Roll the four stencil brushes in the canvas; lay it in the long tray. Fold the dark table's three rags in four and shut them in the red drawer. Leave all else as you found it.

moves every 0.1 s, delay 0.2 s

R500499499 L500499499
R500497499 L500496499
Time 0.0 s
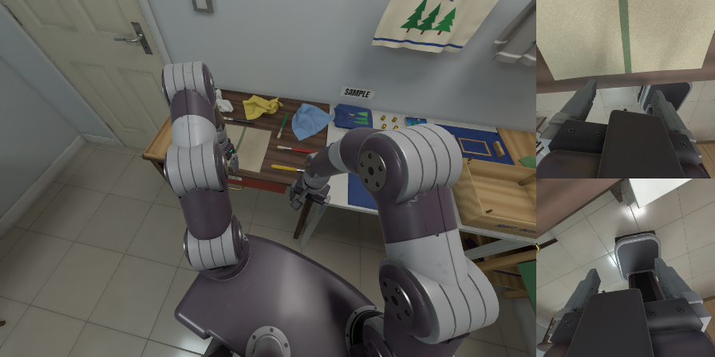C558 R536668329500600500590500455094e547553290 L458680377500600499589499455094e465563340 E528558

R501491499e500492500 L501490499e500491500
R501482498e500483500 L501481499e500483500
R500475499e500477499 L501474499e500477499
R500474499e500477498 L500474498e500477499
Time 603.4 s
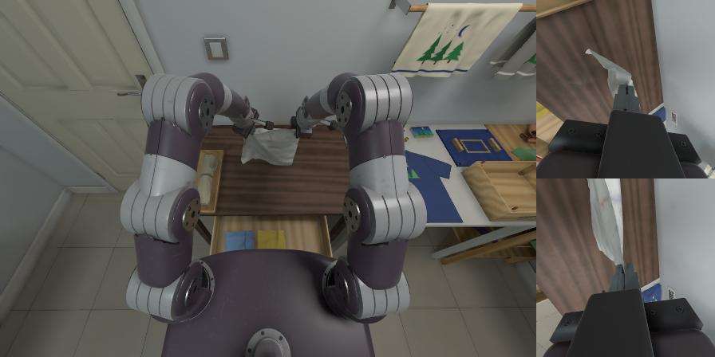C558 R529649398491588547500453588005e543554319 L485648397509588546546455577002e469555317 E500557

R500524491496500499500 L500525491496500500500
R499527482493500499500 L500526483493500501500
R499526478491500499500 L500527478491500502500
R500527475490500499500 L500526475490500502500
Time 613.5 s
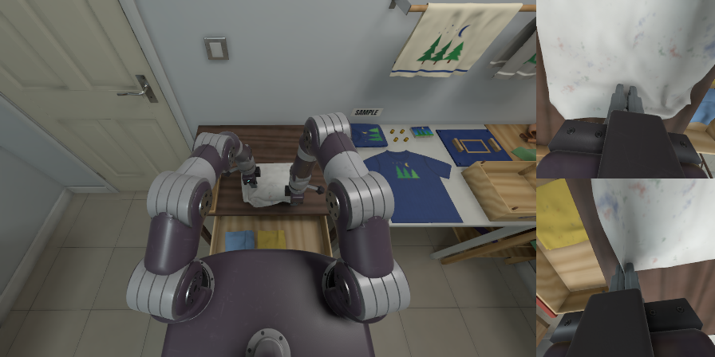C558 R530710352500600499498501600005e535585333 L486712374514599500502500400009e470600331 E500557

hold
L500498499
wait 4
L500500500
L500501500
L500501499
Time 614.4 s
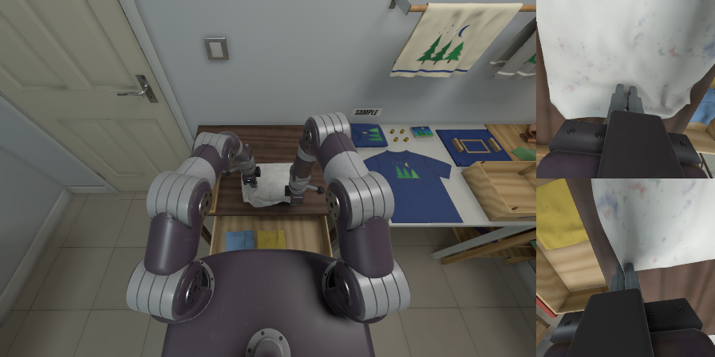C558 R530710352500600499498501600005e535585333 L486712374514599500502500400009e470600331 E500557

hold
L500501499
L498501495
L495501489
L493501484
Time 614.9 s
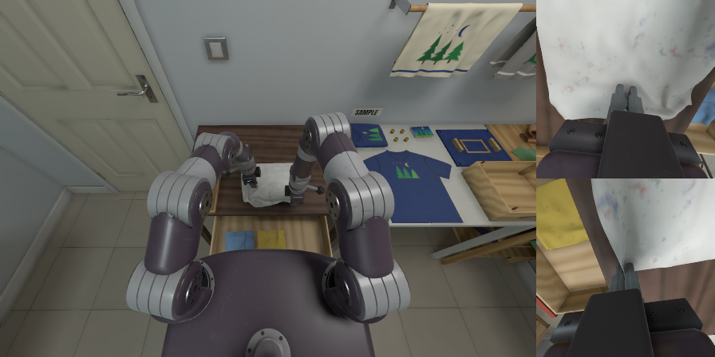C558 R530710352500600499498501600005e535585333 L486712374514599500502500400009e470600331 E500557

L493501482
L494501481
L494501480
L495501480
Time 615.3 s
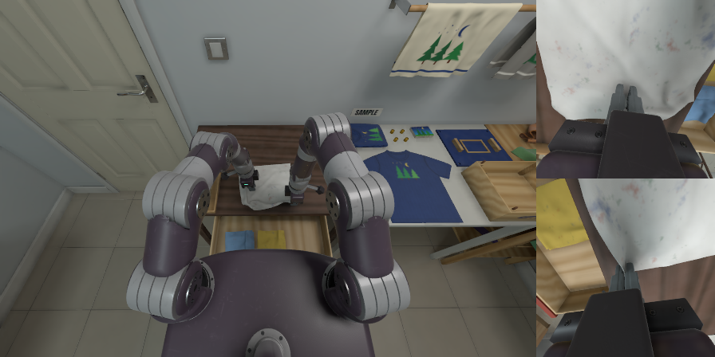C558 R530710352500600499498501600005e535585333 L484712369514599501502500400009e469597330 E500557

L496501480
L496501480
L497501480
L498501480
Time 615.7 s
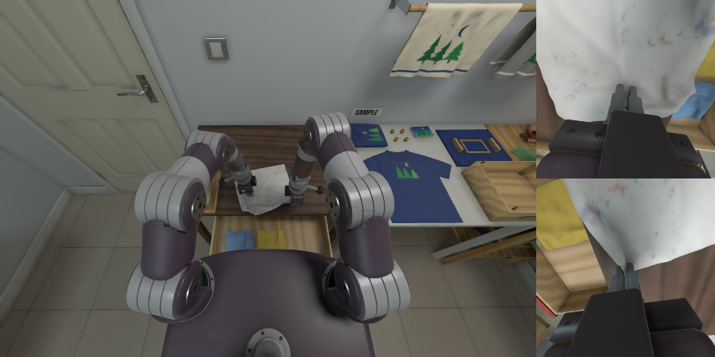C558 R530710352500600499498501600005e535585333 L482712362514599501502500400009e468594328 E500557

L498501480
L499501480
L500501479
L500501479
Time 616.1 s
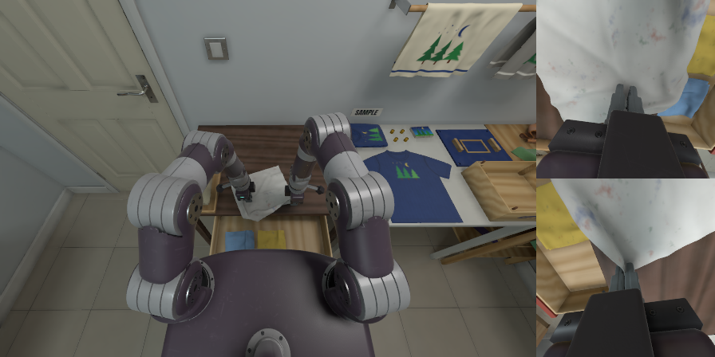C558 R530710352500600499498501600005e535585333 L481712354514599501502500400009e468592325 E500557

L501500479
L501500484
hold
L500501497
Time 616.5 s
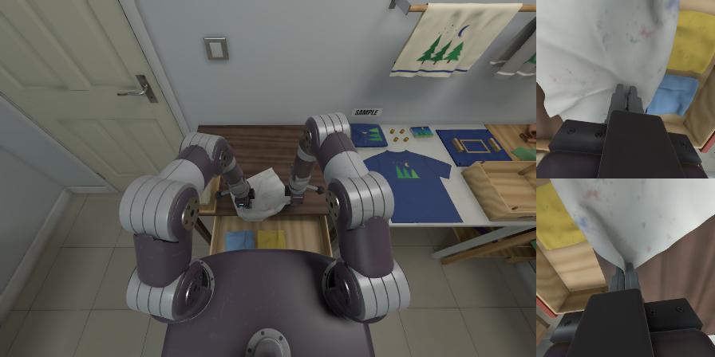C558 R530710352500600499498501600005e535585333 L481712348514599500502500400009e469590321 E500557

hold
hold
hold
hold
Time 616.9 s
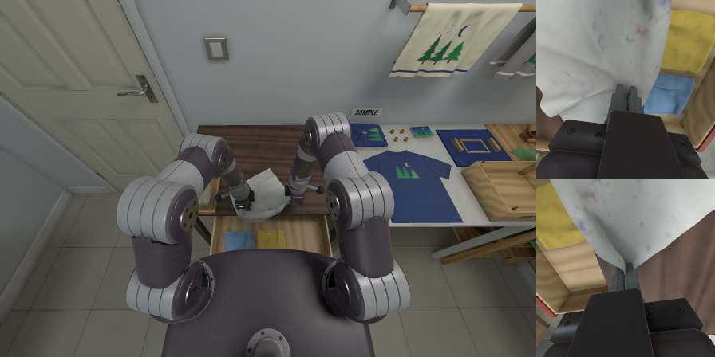C558 R530710352500600499498501600005e535585333 L481712345514599500502500400009e469590321 E500557

hold
L500501499
L499501505
L497501511
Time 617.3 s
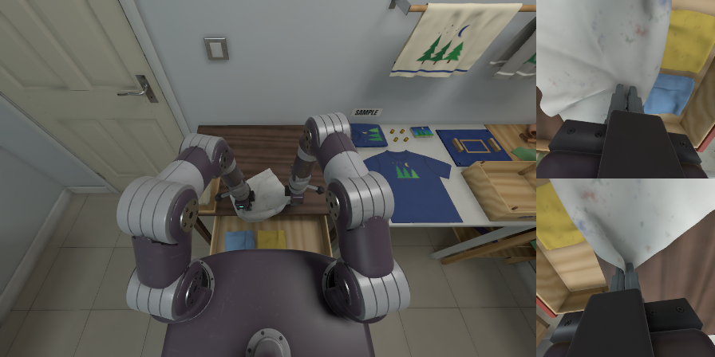C558 R530710352500600499498501600005e535585333 L481712345514599500502500400009e469590321 E500557

L498501516
L499500518500500500500
L500500518
L501501518
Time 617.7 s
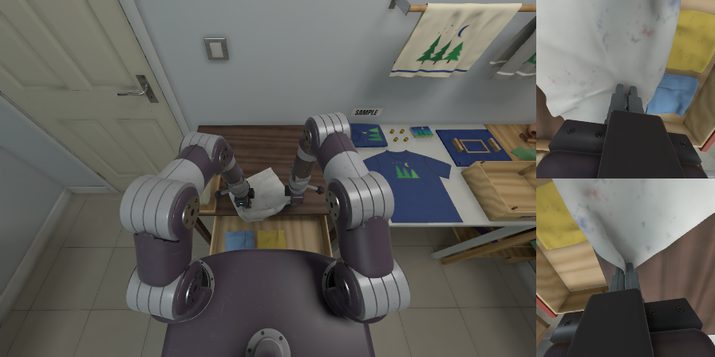C558 R530710352500600499498501600005e535585333 L481712348514599500502499400009e468591323 E500557

L501500517
L502500516
L503500516
L503500517
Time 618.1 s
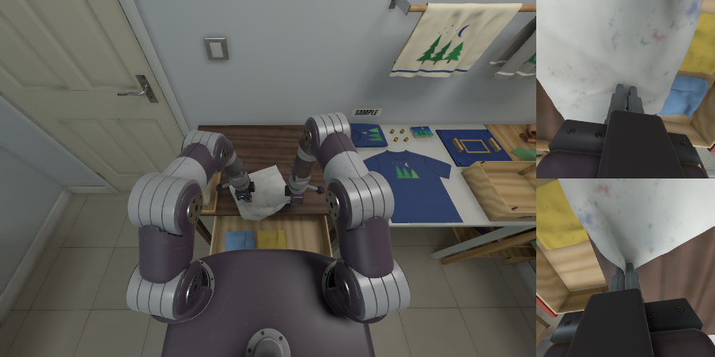C558 R530710352500600499498501600005e535585333 L481712356514599499502499400009e468593326 E500557

L504500517
L504500516
L505500516
L506500516
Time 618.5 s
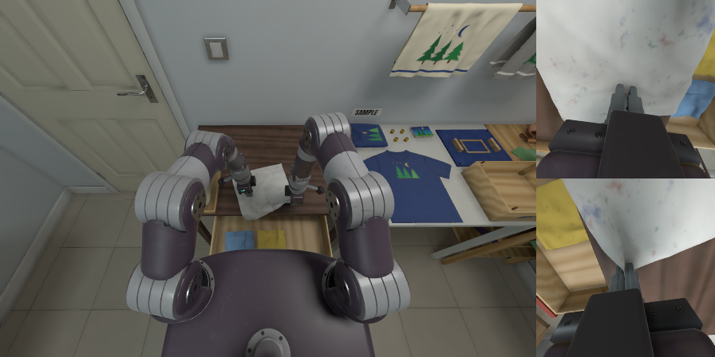C558 R530710352500600499498501600005e535585333 L481712362514599499502499400009e468595328 E500557

L507500515
L507501515
L507501515
L507500515
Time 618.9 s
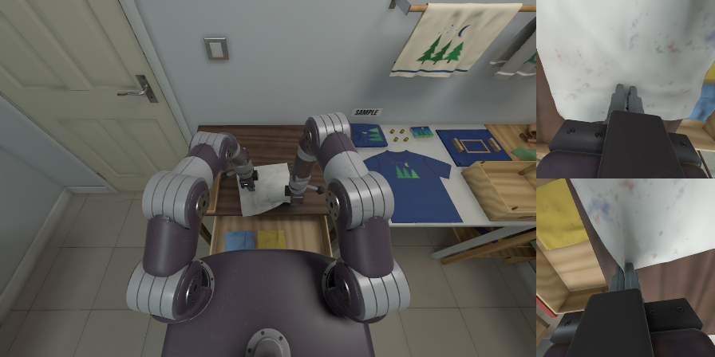C558 R530710352500600499498501600005e535585333 L483712369514599499502499400009e469598331 E500557

L508500514
L508500513
L506501508
hold
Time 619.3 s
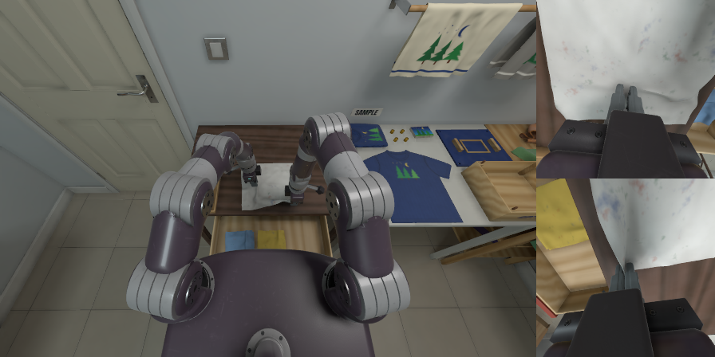C558 R530710352500600499498501600005e535585333 L487712377514599499502499400009e471602332 E500557

hold
L500500499
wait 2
L499497498
L499492495500500499506
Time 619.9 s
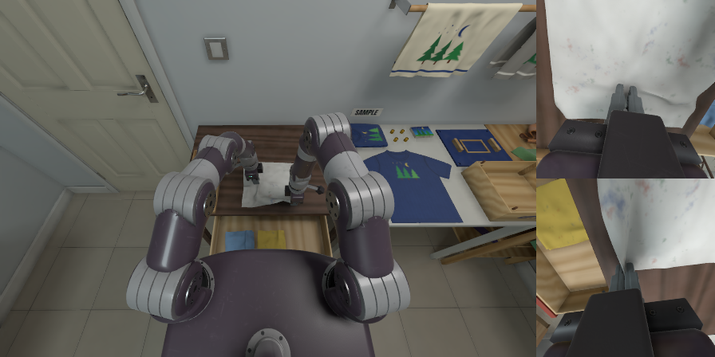C558 R530710352500600499498501600005e535585333 L488712379514599500502499400009e471604333 E500557

L497487489501500499500
L494484482501500498512
L491484474500500497500
L489488467500500497504
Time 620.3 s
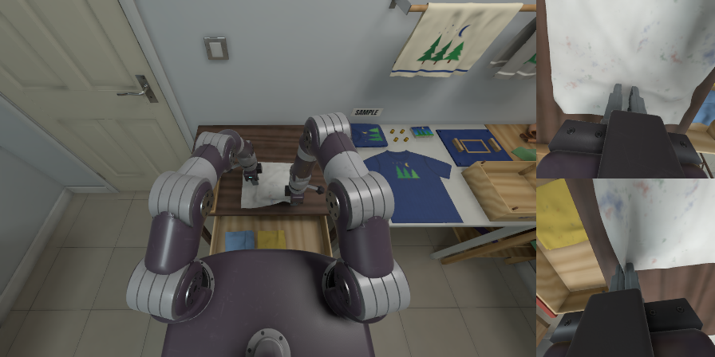C558 R530710352500600499498501600005e535585333 L487709376515599500502500400027e471600331 E500557

L488494464500500497500
L489499465
L491504468499500498500
L492506471
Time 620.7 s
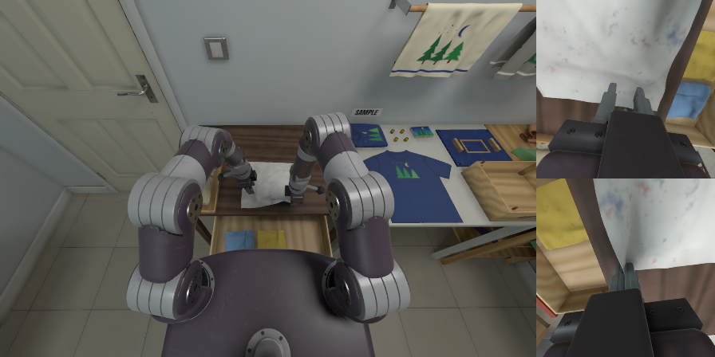C558 R530710352500600499498501600005e535585333 L483705363519598502502501400031e467590327 E500557

L494506478
L497504485
L498502491
hold
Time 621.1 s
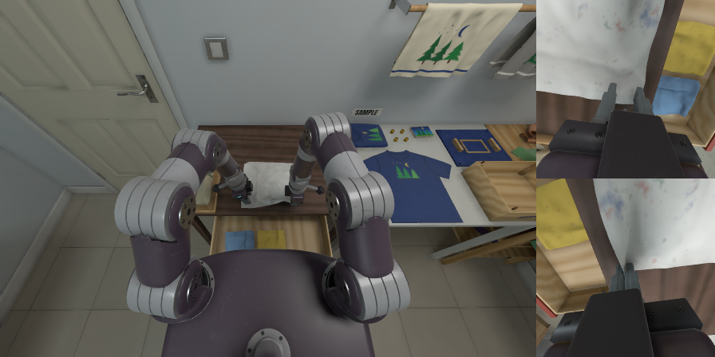C558 R530710352500600499498501600005e535585333 L481707353521598501503500400031e465588322 E500557

hold
hold
L501501499
L501503498
L500506498
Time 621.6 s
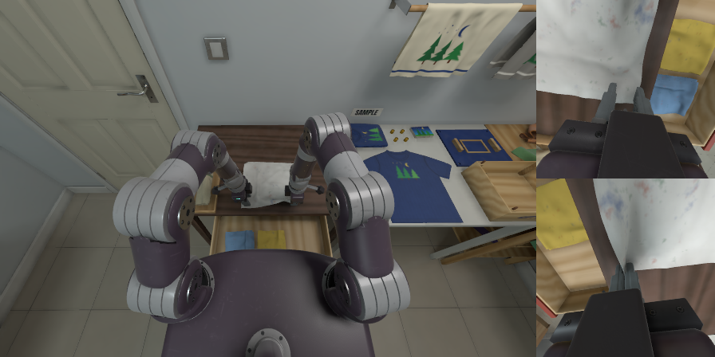C558 R530710352500600499498501600005e535585333 L480708351520598501503500400031e465588322 E500557

L500507497
L500506498
L500504498
L500502498
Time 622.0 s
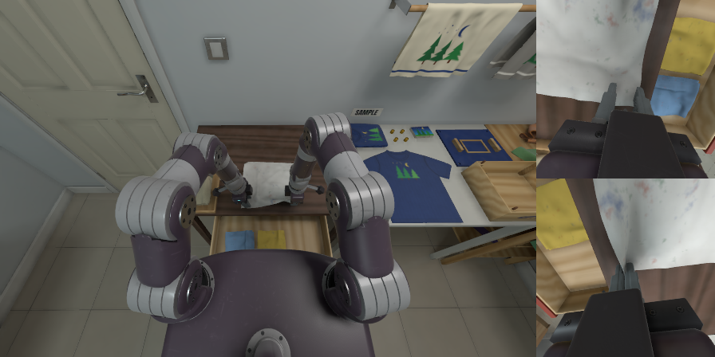C558 R530710352500600499498501600005e535585333 L480711351521598500502500400031e465590322 E500557

hold
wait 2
L500500499
L500501499
L500502499
